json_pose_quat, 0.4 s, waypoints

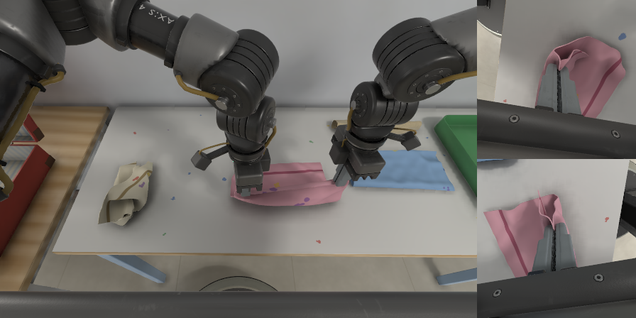R 386 -233 106, -11 -1 -99, -99 -12 11, 2. L 362 -14 105, -11 -1 -99, 99 11 -11, 2. Base. Head 0 55. Camera 122 1 566, 57 0 -82, 0 -100 0
{"right": {"position": [0.386, -0.233, 0.106], "rotation": [0.040, 0.747, -0.663, -0.035], "gripper": 0.002}, "left": {"position": [0.362, -0.014, 0.105], "rotation": [0.035, -0.665, -0.745, 0.040], "gripper": 0.002}, "base": [0.000, 0.000, 0.000], "head": [0.001, 0.961]}

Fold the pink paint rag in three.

{"right": {"position": [0.407, -0.231, 0.103], "rotation": [0.045, 0.747, -0.662, -0.038], "gripper": 0.003}, "left": {"position": [0.382, -0.012, 0.103], "rotation": [0.041, -0.663, -0.746, 0.046], "gripper": 0.003}}
